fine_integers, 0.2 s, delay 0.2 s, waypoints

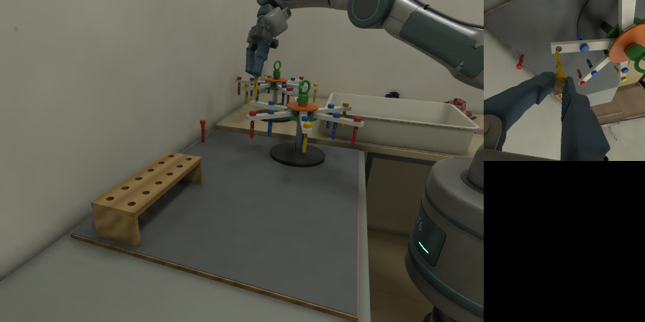R 620 -373 264, 10 49 -87, -73 62 27, 17. Base. Camera 485 648 409, 15 -90 -41, -98 -18 3
62031,-37265,26422,-10890,25608,6159,1711,0,0,0

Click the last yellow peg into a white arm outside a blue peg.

61604,-37182,26054,-10885,25609,6169,839,51,69,0
